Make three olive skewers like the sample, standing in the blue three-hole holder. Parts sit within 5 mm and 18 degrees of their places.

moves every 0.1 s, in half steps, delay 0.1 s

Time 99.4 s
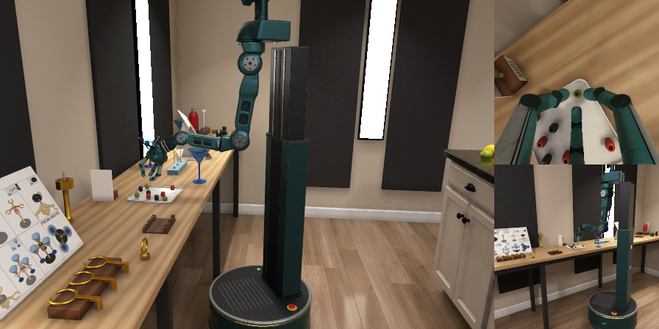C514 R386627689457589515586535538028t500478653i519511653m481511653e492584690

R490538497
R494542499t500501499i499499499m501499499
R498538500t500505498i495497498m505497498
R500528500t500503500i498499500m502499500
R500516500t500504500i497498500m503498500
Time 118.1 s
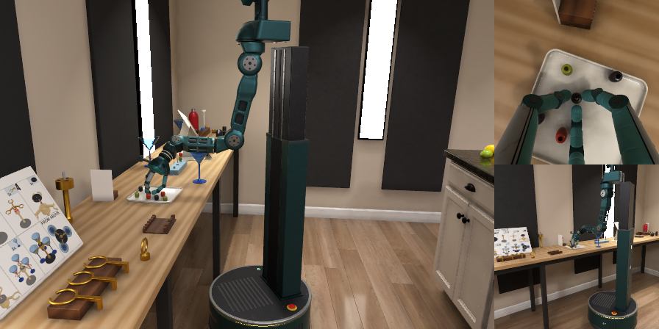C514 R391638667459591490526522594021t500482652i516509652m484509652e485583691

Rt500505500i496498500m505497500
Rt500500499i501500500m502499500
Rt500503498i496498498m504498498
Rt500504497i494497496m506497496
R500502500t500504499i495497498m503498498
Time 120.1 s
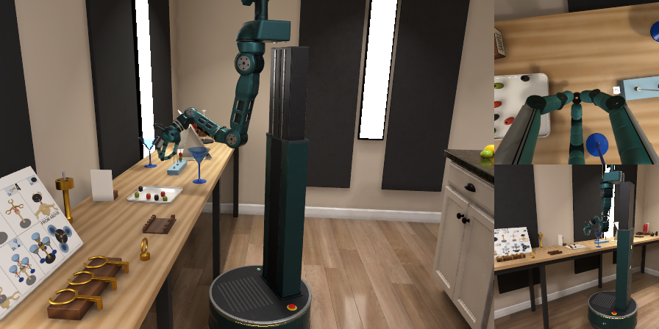C514 R398610721460591509564521574013t500485652i513508652m488507652e487583698

R511474625502530500500
R511476625500530500500t500503499i496497498m503498498
R513478625500530500500t500504499i496497498m504498498
R513480625502530498500t500503499i496497498m503498498
R511482627502530500500i497497498
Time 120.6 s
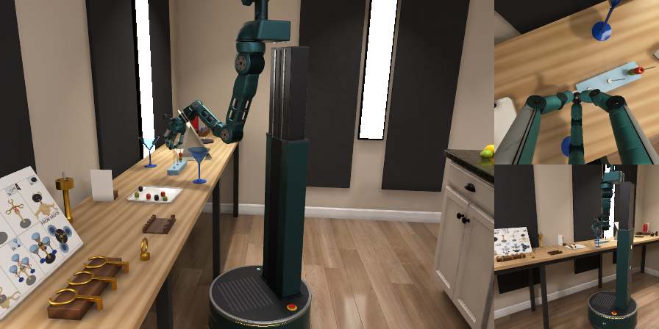C514 R402603758464591521583521552013t500485653i513508652m488507652e480579712

R511484627502530500500i497497498
R511486625502530500500i497497498
R512490619502528500500i496497498
R511504598502524500500t500504498i496496497
R508520574502520500500i496496497m504497498
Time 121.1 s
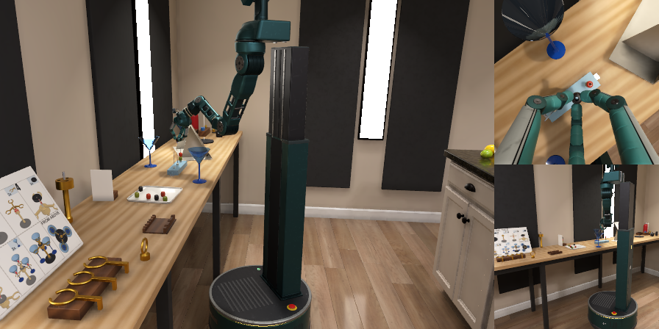C514 R405600787469591529592521532013t500485653i513508652m488507652e476573724

R504530541i496496498
R502532516502504500500i496496498
R499520504
Rt500503499i497497498m502498499
Ri497497498
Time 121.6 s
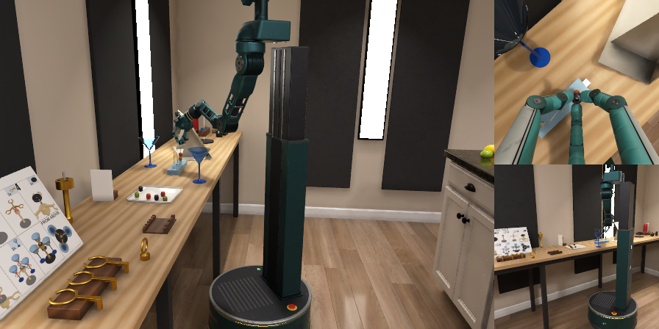C514 R406607795472591531595521525013t500485652i513508652m488507652e476571728

R500500498i497497498
R500502498i497497499
R500508498i497497499
R502516498i497497498
R502522498i497497498
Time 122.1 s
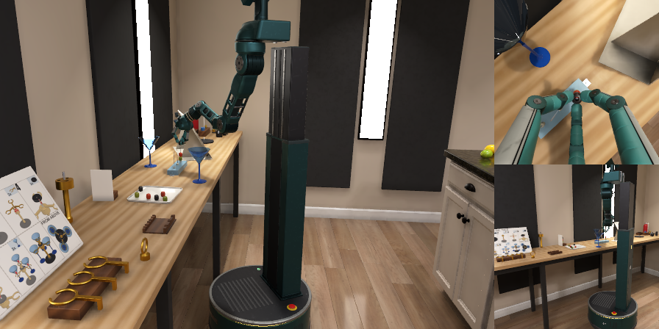C514 R406608795472591532594521525013t500485653i513508652m487507652e476572728

R500526500i497497498
R500534500i497497498
R500538500t500503499i498498499m502499499
R500536498t500501500i499499500m501500500
R500528500t500499500i501500500m499500500
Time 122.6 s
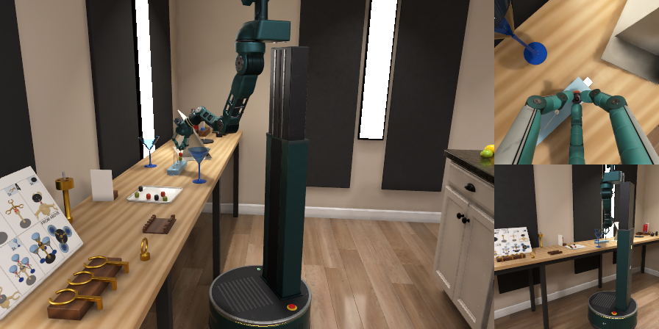C514 R406616795472591531595521525013t500485653i513508652m487507652e476572727

R500516498t500499500i501501500m499501500
R500504500t500498500i502501500m498501500
Rt500497500i502501500m497502500
Rt500494500i504502500m496502500
Ri504502500
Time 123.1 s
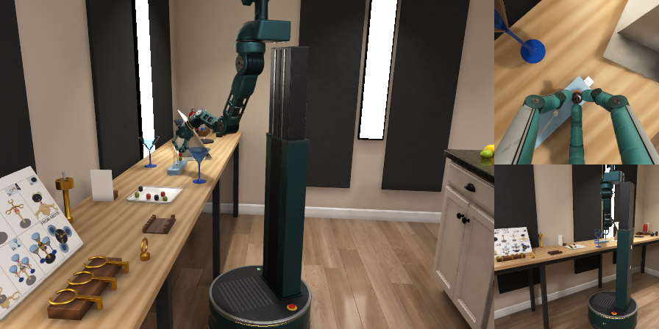C514 R406619795471590532594521525019t500482653i516509652m485509652e477572727

R500492500t500498500i502501500m497501500
R500478500
R500456498
R499430496
R497430479498496500500t500499500i501501500m499501500
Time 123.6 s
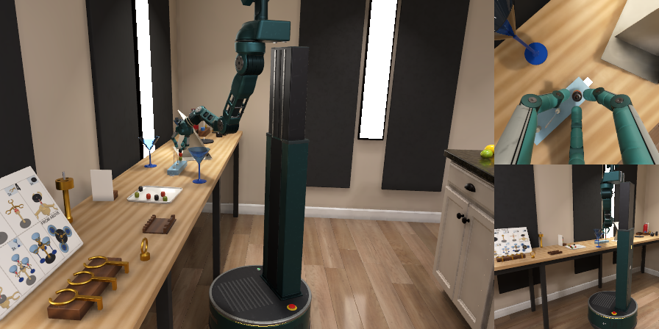C514 R406612795471590532594521525026t500479653i518510652m482511652e476572727

R492452454498490500500
R486480425498484498500
R481500401500478498500
R479512386500474500500
R479518378498472500500
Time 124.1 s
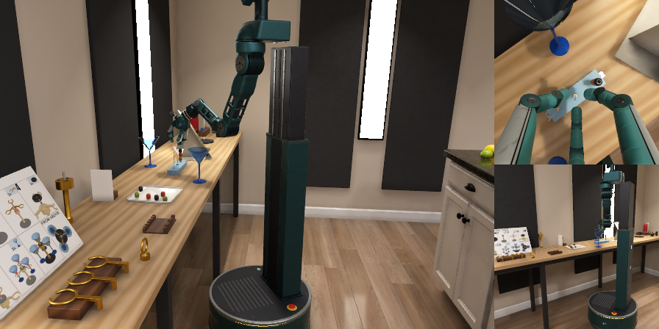C514 R402605774468591526590520540028t500478653i519511652m481511652e478576718

R478518380498472500500
R480520382500472500500
R480520382500470502500
R478520380500470502500
R478520380498472502500
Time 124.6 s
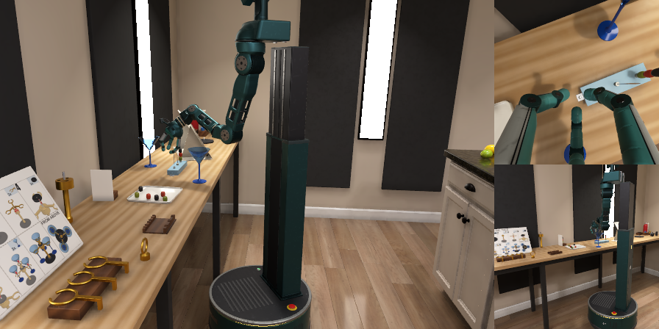C514 R396609745462591518578521559028t500478653i519511652m481511652e481580708

R480522382498472500500
R480522384498472500500
R478522382500472502500
R478522382498472502500
R480524382498472500500
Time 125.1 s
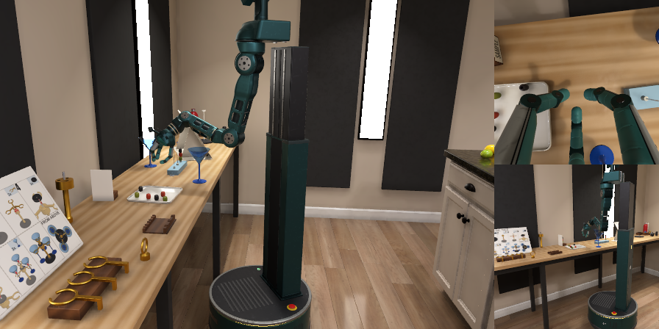C514 R390615714458591508560521577028t500478653i519511652m481511652e484582699

R480524384498472500500
R478526382498472502500
R478526382498472502500
R478524384500472500500
R479522388500474500500
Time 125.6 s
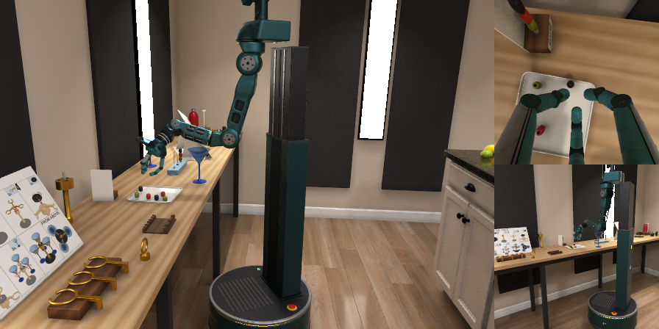C514 R384622679458591496537521590028t500478653i519511652m481511652e480582693

R484522399498476500500
R487518419498480500500
R490512444498486502500
R494506469
R497502490500498500500
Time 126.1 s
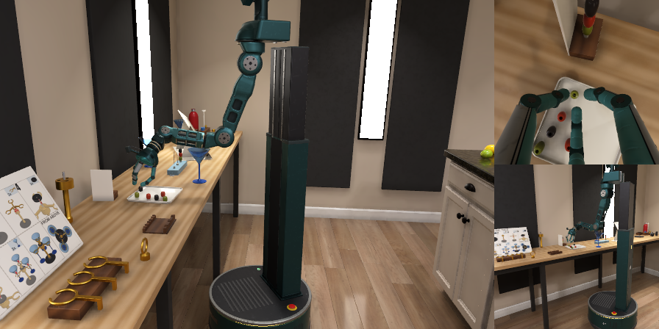C514 R380627661459591489523522595028t500478653i519511652m481511652e474580689

hold
R500500500
hold
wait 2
R502512502
R502528502
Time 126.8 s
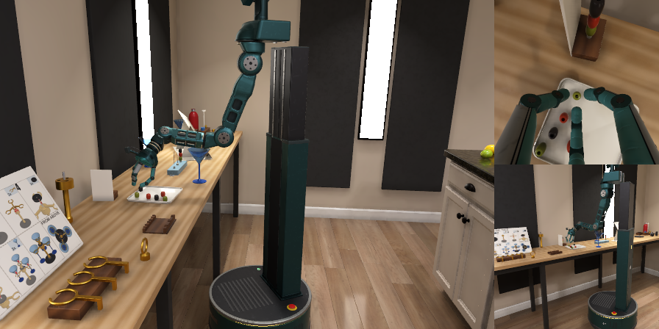C514 R380627660459591489523521595028t500478653i519511652m481511652e473580689

R504540501
R502542500t500502500i498499500m502499500
R502538500t500504499i496498499m504498499
R500528500t500503500i498499500m501499500
R500516500t500505500i496498500m504498500
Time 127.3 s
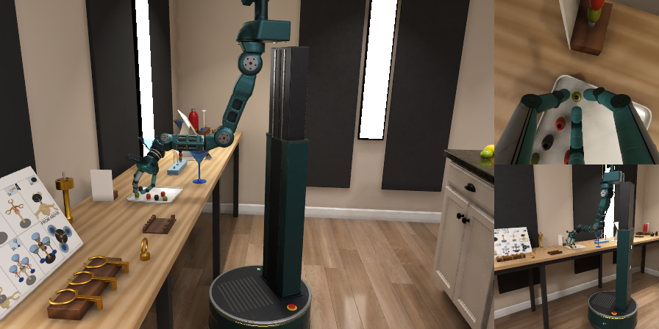C514 R381636660459591489523521595025t500480653i518510652m482510652e473580689

R500508500t500505500
Rt500505500i496498500m504498500
R500502500t500505500i496498500m504498500
Rt500500499i501500500m504498500
Rt500499499m504498500
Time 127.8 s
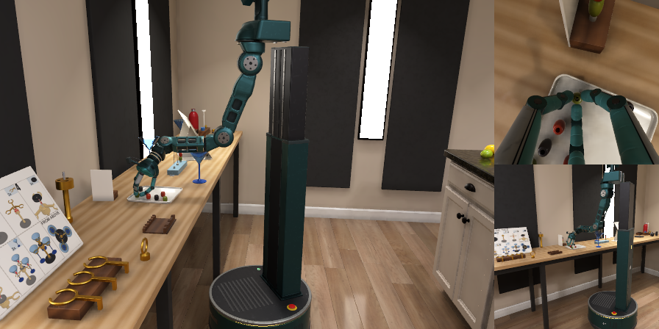C514 R380638660459591489523522595015t500485653i514508653m486508652e473580689

Rt500504498i496498498m502499499
Rt500507498i493496497m503498498
R500498498t500506499
R500484498i494497498m503498498
R500466502
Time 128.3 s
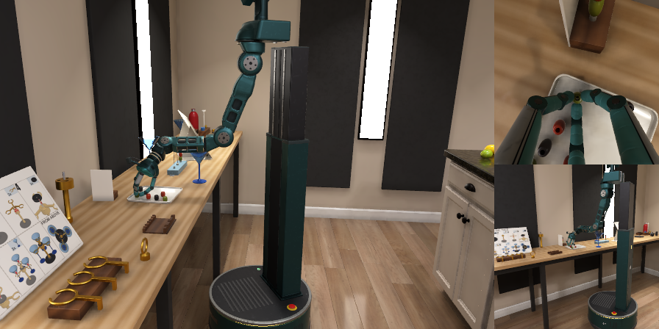C514 R380638660459591489523522595013t500487653i514508652m488507652e473580689

R500442516500502502500
R505428535497506504500
R513432566498514502500
R519444597500522498500t500505497i493497496m504498498
R522454616502528498500i492496496
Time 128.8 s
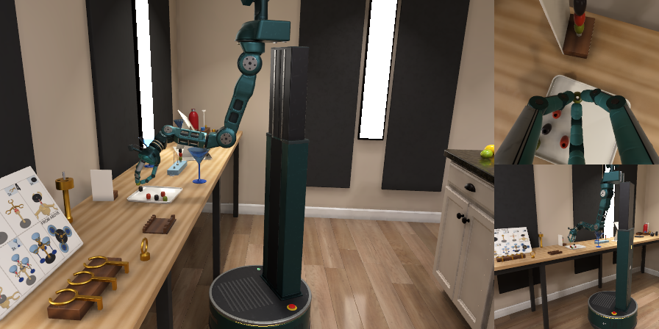C514 R382624667457590490527523594012t500487653i514508653m489507652e477581691

R523458622502530498500i492497496m504498498
R525460623500530498500i493497497m504498498
R523462624502530498500i493497497m504498498
R523466626502532498500
R523468626502532498500i492497497m504499498
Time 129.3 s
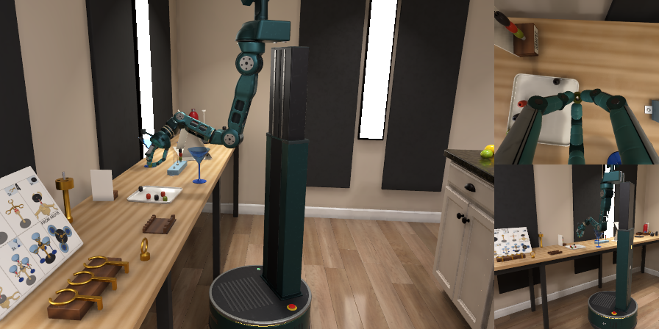C514 R389612703458590503553522582012t500487652i514508653m489506652e483582697

R523470626502530500500i492497497m504499498
R523472626502530500500t500505498i492497497m504499499
R521474626500530498500i492497497m503499499
R521476628500532498500i492498497m504499499
R523480628500532500500i492498496m504499498
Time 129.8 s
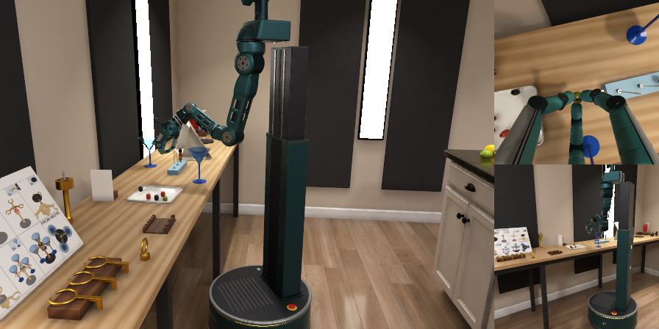C514 R396604736461591514573522565012t500487652i514508653m489507652e481581706

R523482628502530500500i492498496m504499498
R523484626502530500500i492498496m504499498
R523490622504530501500i492498497m504499499
R520504602502524500500i492498497m504499499
R514518577500518500500i492498497m504499499
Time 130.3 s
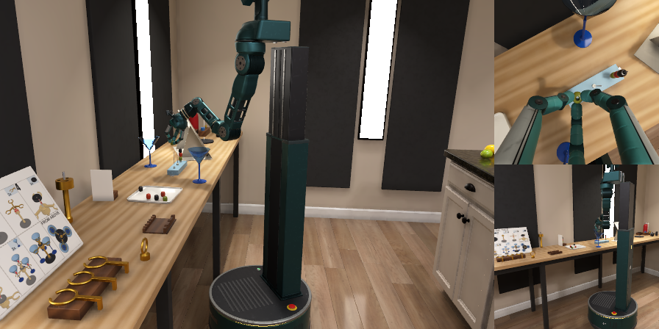C514 R402600766465590524587522545012t500487652i514508653m489506652e479578716

R508530546500512500500i492498497m504499498
R503532519i492498497m504499498
R502522502i492498497m504499498
Ri491498496m504499498
Ri491498496m504499498
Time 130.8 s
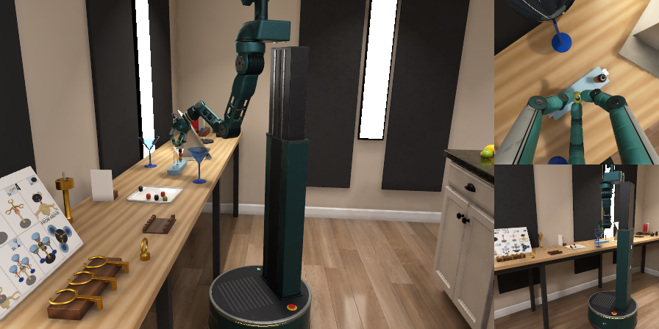C514 R404607778467591527591522536012t500487652i514508653m489506652e479576719

R500500500i491498496m504499498
R500502500i492498497m504499498
R502508498500502498500i492498497m504499498
R503516496i492498497m504499498
R503524496i491498496m504499498
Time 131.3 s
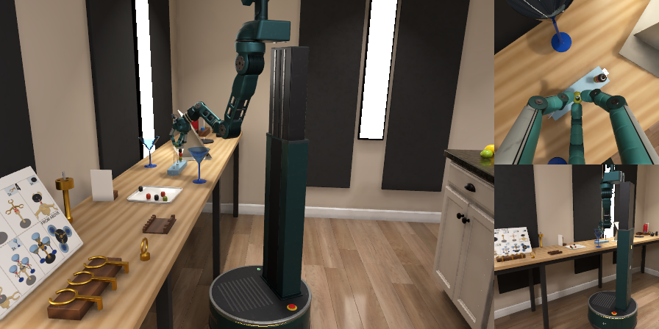C514 R404607778468591528591521536012t500487652i514508653m489506652e479577719

R502530498i491498496m504499498
R502542500i491498496m504499498
R500556500i492498497
R500566500i492498497
R500568500t500504499i494499498m503499499
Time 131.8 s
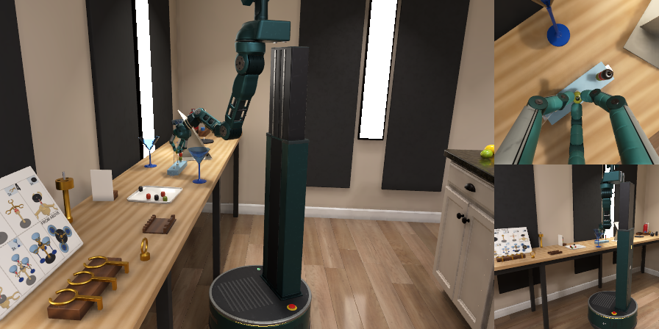C514 R405617777468591528591521536012t500487652i514508653m489506652e480578717

R500556500t500501499i498499499m501500499
R500538500t500499500i501500500m499500500
R500520500t500499500m499501500
Rt500498500i501501500m498501500
Rt500497500i502501500m497501500
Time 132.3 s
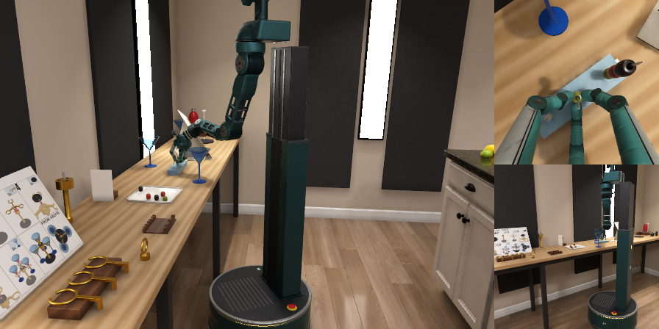C514 R404630777468591528591521536014t500486653i516509653m488507652e481578717

Rt500493499i505503499m495503500
Ri504502499
R500494500t500496500i502501500m496502501
R500482500
R500462500i499499500
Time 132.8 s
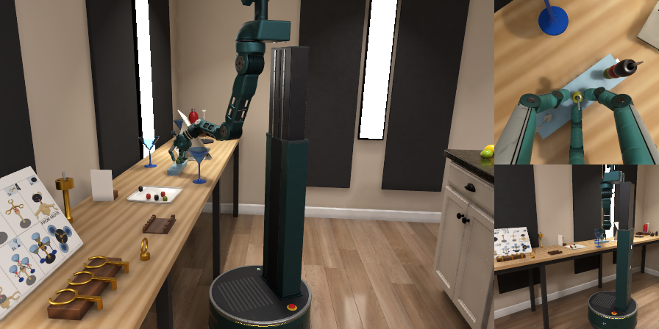C514 R404630777468591528591521536026t500479652i519511652m483510652e481578717

R500432500
R500408498
R501400494500498500500
R500412482500496500500t500499500i501500500m499501500
R502444456500488498500
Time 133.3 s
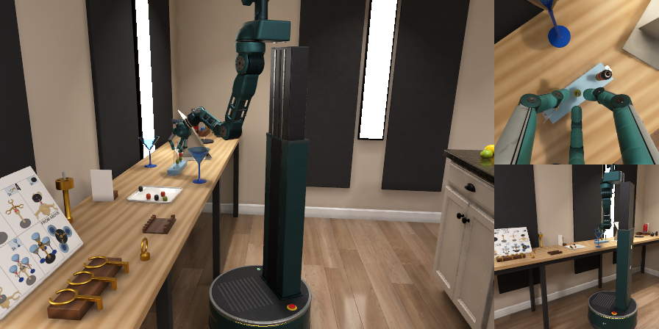C514 R405611777468591528591521536026t500478653i519511652m482510653e480577717

R502478428499482496500
R501508403497474495500
R495522388497470495500
R486532383499468494500
R478534382501468494500
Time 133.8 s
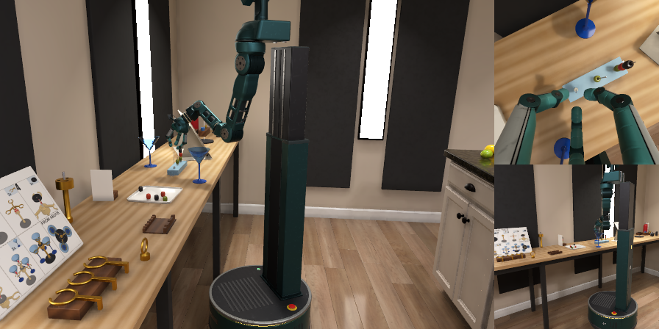C514 R404606757466592521583519552028t500477653i519511653m481511653e482580710

R475524375503466494500
R480516368505466497500
R501520363503470496500
R523526366501472496500
R539528378498474500500
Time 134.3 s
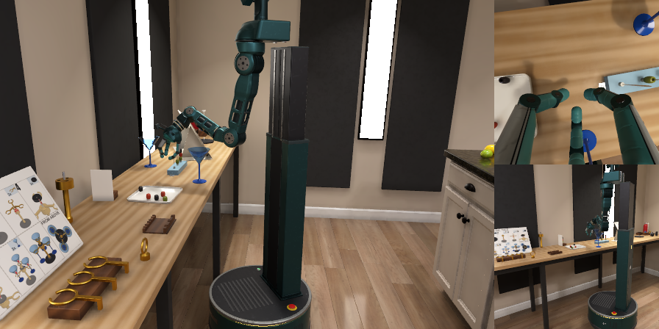C514 R400613723466593514566513574028t500477653i519511653m481511653e486583699

R540526388495474503500
R529528389494470503500
R516528387494468503500
R508532384494466503500
R506532384494468503500
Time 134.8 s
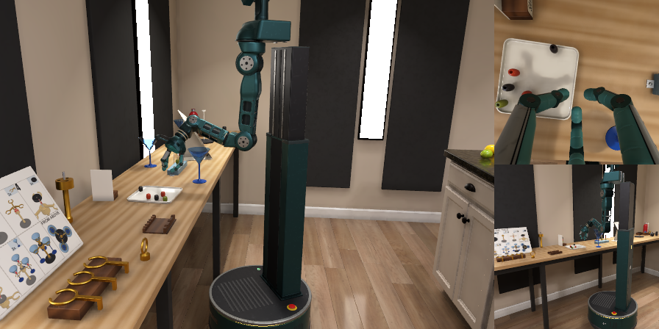C514 R407620692463593502544516588028t500477653i519511653m481511653e499584691

R505530394494470501500
R504524410496476499500
R503518436498482500500
R502512460498490502500
R498506484
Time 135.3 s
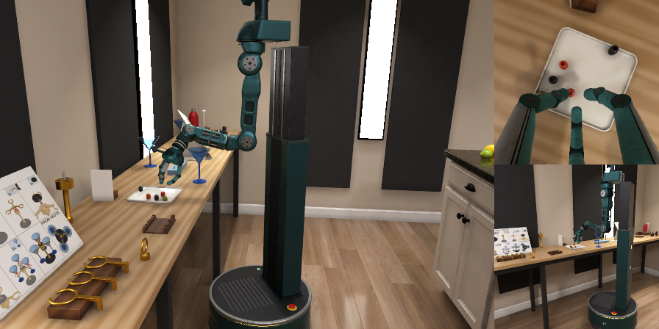C514 R408627666463592491522518596028t500477653i519511653m481511653e499584691

R499500496500498500500
hold
R500500500
hold
hold
R500512502498500500500
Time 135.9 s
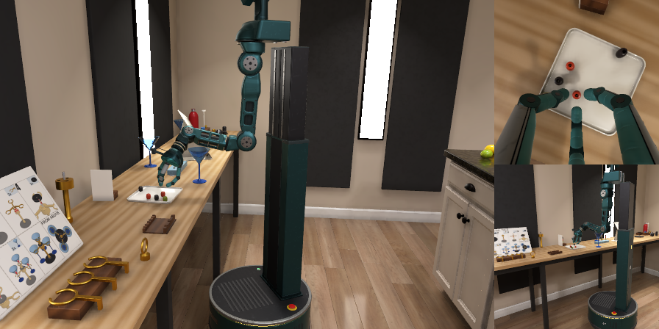C514 R408628664463592490520519596028t500477653i519511653m481511653e499584691

R502524502
R502536500
R500540500t500503500i498499500m502499500
R500536500t500503499i496498499m504498499
R500526500t500502500i498499500m502499500
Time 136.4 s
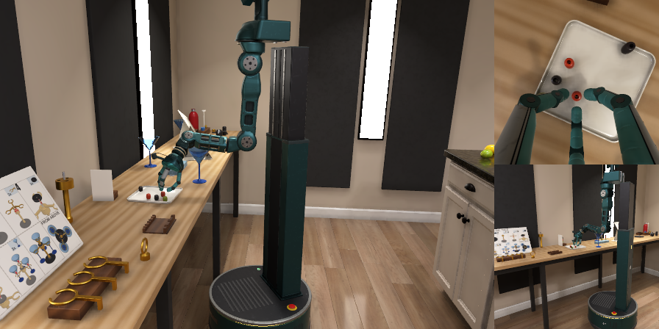C514 R408635664463592489520520596028t500478653i519511653m481511653e499584691

R500514500t500505500i496498500m504498500
R500506500i496498500m504498500
R500504500t500505500
Rt500505500i496498500m504497500
R500502500t500501500i499500500m501500500
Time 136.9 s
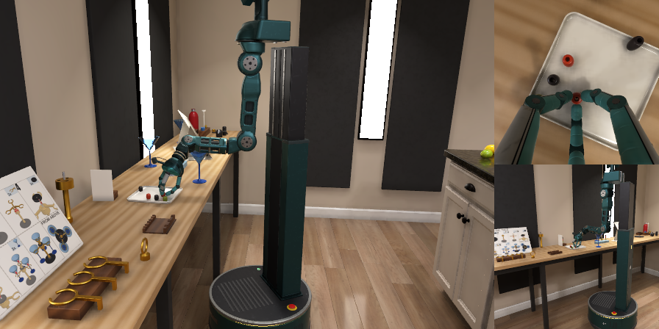C514 R408638664463592489520520596016t500484653i514508652m486508652e499584691

Rt500503498i495497498m504498498
Rt500504497i494496496m505497496
Rm505497497
R500500500i495497497
R500486500
R500468502
R498444514498504502500
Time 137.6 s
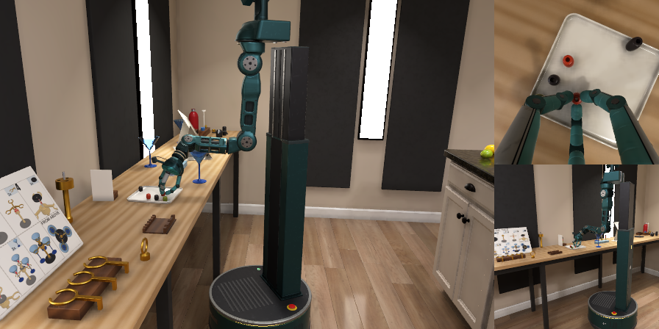C514 R408637664463592489520520596014t500485652i513508652m487507652e499584691

R496430530497508504500
R495430562500516502500
R498442591502526498500
R497452609505534497500
R494458616505536497500
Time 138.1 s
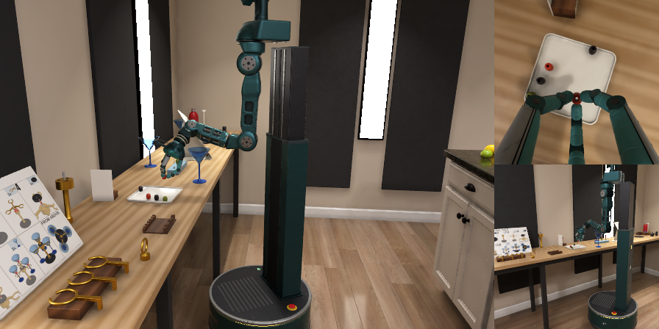C514 R408619682461592496536520591014t500485652i513508652m487507652e500584691

R491460620505540495500
R488464619503542494500
R480464616501542496500
R474464617498542498500
R475462622498540498500
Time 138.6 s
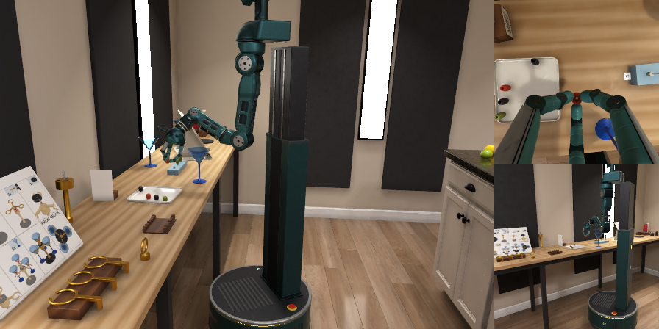C514 R405610710465593509564518574014t500485652i513508652m487507652e494584694

R484462629498534498500
R502472630500530498500
R516484631502526500500
R514488629504524503500
R505486628505526505500
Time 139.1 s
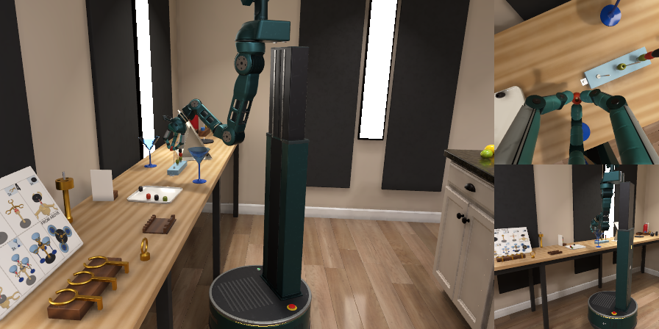C514 R405603744469594517583518553014t500485652i513508652m487507652e484581705

R497486625505526505500
R496490619503526505500
R494504598502524502500
R496520570502518500500
R498530540502510500500
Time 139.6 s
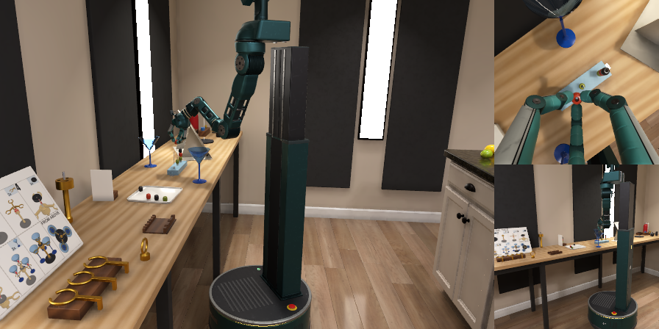C514 R404602774471592525592520534014t500485652i513508652m487507652e478576718

R500532516502506500500
R500520502
R500508498
hold
hold
R500508498
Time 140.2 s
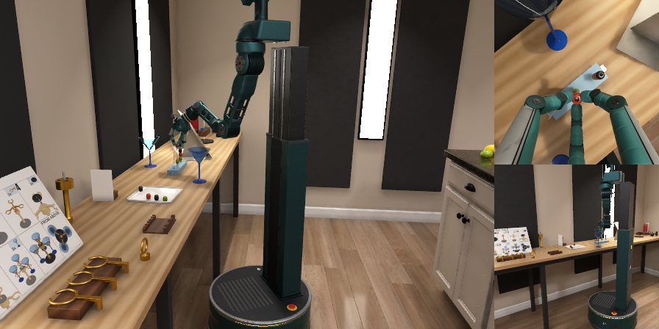C514 R404607778472592527593519530014t500485652i513508652m487507652e478576719

R501520496500498502500
R501528496
R500532500
R500548500
R500560500t500503499i496498498m503498498
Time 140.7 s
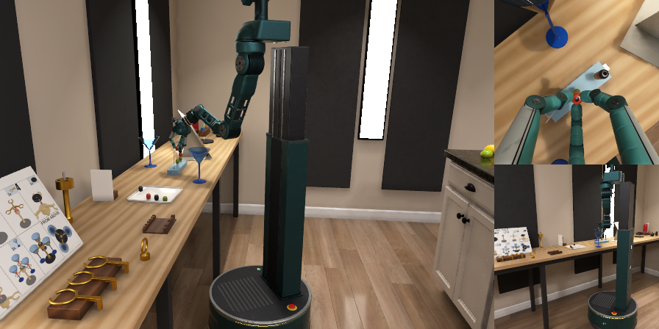C514 R404614778471592527593520531014t500485652i513508652m487507652e479577718

R500556498t500501500i499499500m501499500
R500540500t500499500i501500500m499500500
R500520500500500500500t500499500i501501500m499501500
Rt500498500i502501500m498501500
Rt500497500i502501500m498501500
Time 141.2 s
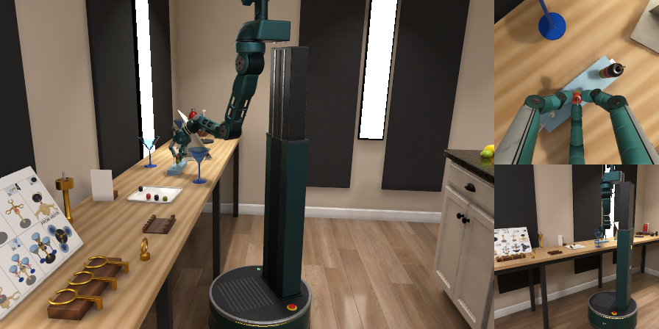C514 R404624778471592527593520531016t500484652i515508652m486508652e480577717

Rt500497500i503502500m497502500
Rt500497500m497502500
R500494500t500498500
R500478500
R500454500t500499500m499501500
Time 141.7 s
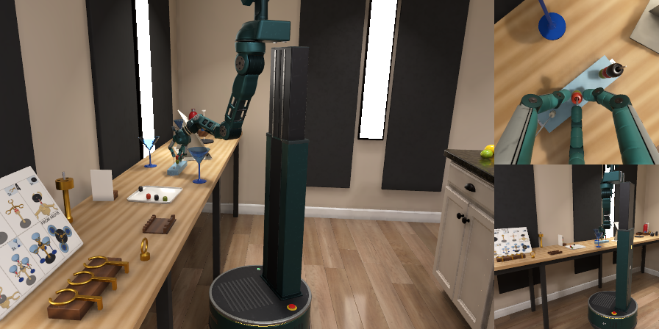C514 R404623778471592527593520531024t500480652i518510652m483510652e480577717

R498424500
R499412492500498500500t500498500i501501500m498501500
R500422474500494500500
R501450448500488500500t500499500
R501482417496482497500
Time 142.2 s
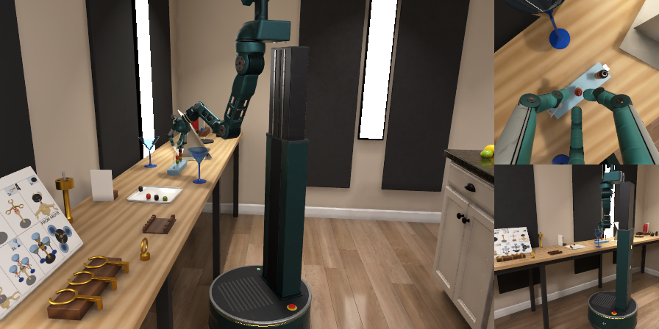C514 R404606775470592526592520533027t500478652i519511652m481511652e479577718

R496506395495476495500
R490516385497472495500
R482524380498472498500
R479532376498472500500
R484532371498470500500
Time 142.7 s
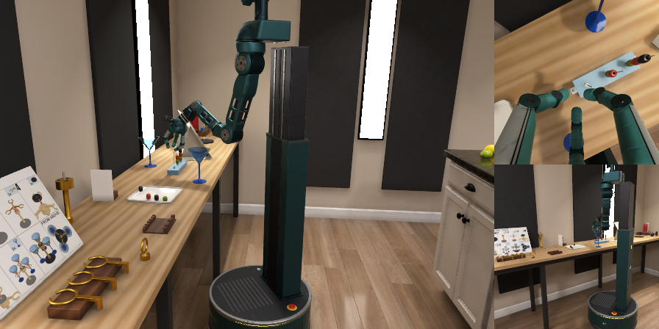C514 R402607749468593518584519551028t500478652i519511652m480511652e482581708

R499520365498470502500
R512512366497472504500
R521514374497472504500
R523522378495472503500
R518528381495472503500
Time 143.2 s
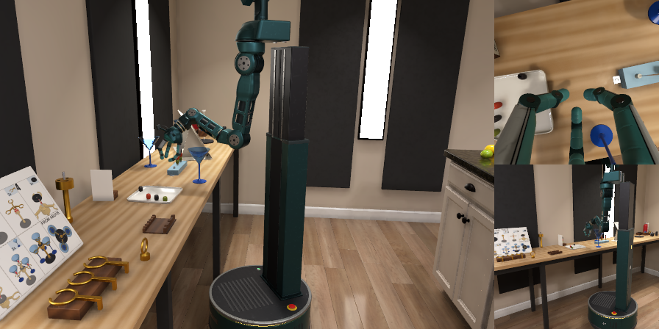C514 R402612714463593509568520571028t500478652i519511652m480511652e492584695

R510532380495472503500
R505532379495470503500
R501532377495470503500
R501532377494470503500
R502530383494472503500
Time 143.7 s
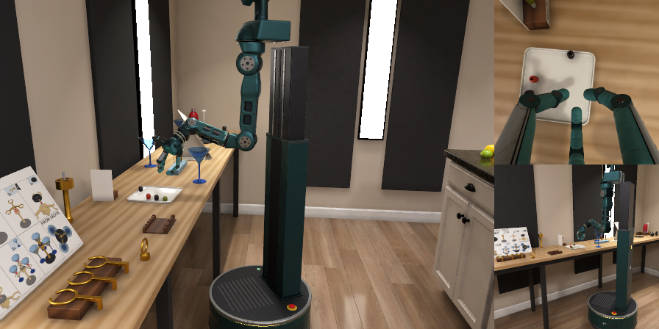C514 R404620682460592496547524585028t500478652i519511652m480511652e500584691

R501526391496474501500
R500522411498478502500
R499516437498484502500
R499510464
hold
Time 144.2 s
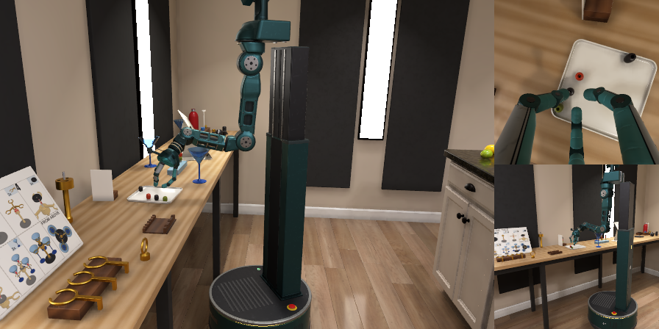C514 R404627656461591486527527592028t500478652i519511652m480511652e497584690

R498500498
hold
R500500500500498500500
hold
hold
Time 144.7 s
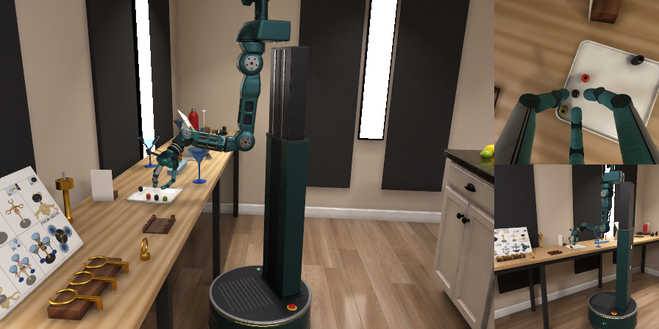C514 R404627654461591484526527593028t500478652i519511652m480511652e496584690

R499512496
R497526492
R497536492500502500500
R499542494t500503500i498499500m502499500
R500538498t500502499i497498499m503498499
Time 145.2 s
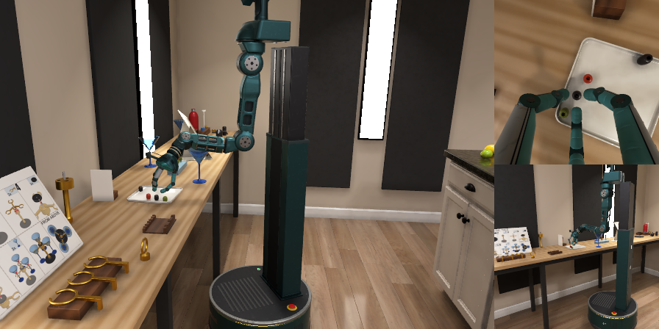C514 R404633653461591485527527592028t500478652i519511652m480511652e496584690

R500528500t500504499i495497498m505497498
R500514500t500504500i497498500m503498500
R500506500i497499501m502499501
R500502500t500503501m501499502
R500502500t500504501i497498501m503498501
